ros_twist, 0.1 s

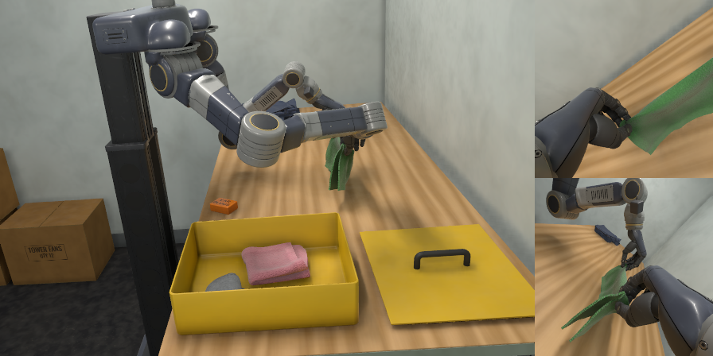R 501 -63 170, -4 41 -91, -8 91 41, 2, tips 18 42 122, 22 59 125, 4 58 125, -13 53 122, -28 55 109. L 494 152 152, 4 0 -100, -100 -8 -4, 0, tips 16 -42 122, 21 -59 125, 4 -56 125, -13 -52 121, -28 -54 110. Base. Camera 325 -1381 639, -4 93 -38, 100 1 -8

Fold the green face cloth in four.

right_twist: {linear: {x: -0.024, y: -0.014, z: 0.020}, angular: {x: 0.07, y: -0.03, z: 0.08}}
right_gripper: {position: 0.000}
right_thumb: {thumb_x: 0.000, thumb_y: 0.000, thumb_z: 0.000}
right_index: {index_x: 0.000, index_y: 0.000, index_z: 0.000}
right_middle: {middle_x: 0.000, middle_y: 0.000, middle_z: 0.000}
right_ring: {ring_x: 0.000, ring_y: 0.000, ring_z: 0.000}
right_little: {little_x: 0.000, little_y: 0.000, little_z: 0.000}
left_twist: {linear: {x: -0.006, y: 0.004, z: 0.051}, angular: {x: -0.03, y: -0.08, z: -0.03}}
left_gripper: {position: 0.000}
left_thumb: {thumb_x: 0.000, thumb_y: 0.000, thumb_z: 0.000}
left_index: {index_x: 0.000, index_y: 0.000, index_z: 0.000}
left_middle: {middle_x: 0.000, middle_y: 0.000, middle_z: 0.000}
left_ring: {ring_x: 0.000, ring_y: 0.000, ring_z: 0.000}
left_little: {little_x: 0.000, little_y: 0.000, little_z: 0.000}
cmd_vel: {linear: {x: 0.000, y: 0.000}, angular: {z: 0.00}}
